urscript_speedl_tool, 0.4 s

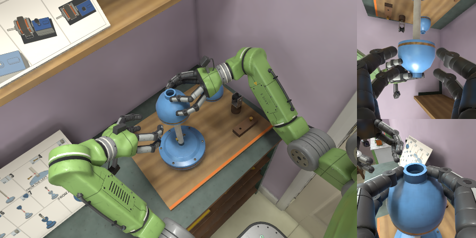R -88 575 483, -94 18 -29, -29 1 96, 27, tips 19 -23 146, 18 20 146, -18 50 147, -18 -51 147. L -161 580 376, 45 58 68, -84 0 55, 56, tips 18 36 146, 18 -36 146, -18 -36 146, -18 36 146. Base. Camera 1786, -10 82 57, 99 12 0

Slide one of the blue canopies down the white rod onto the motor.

speedl(in_tool([-0.043, -0.007, 0.014, 0.00, -0.04, -0.02]), a=5) # right
rq_move(231) # right
set_thumb([0.000, 0.000, 0.000]) # right
set_index([0.000, 0.000, 0.000]) # right
set_middle([0.000, 0.000, 0.000]) # right
set_ring([0.000, 0.000, 0.000]) # right
speedl(in_tool([0.000, 0.000, 0.000, 0.00, 0.00, 0.00]), a=5) # left
rq_move(141) # left
set_thumb([0.000, 0.000, 0.000]) # left
set_index([0.000, 0.000, 0.000]) # left
set_middle([0.000, 0.000, 0.000]) # left
set_ring([0.000, 0.000, 0.000]) # left
set_base([0.000, 0.000, 0.000])
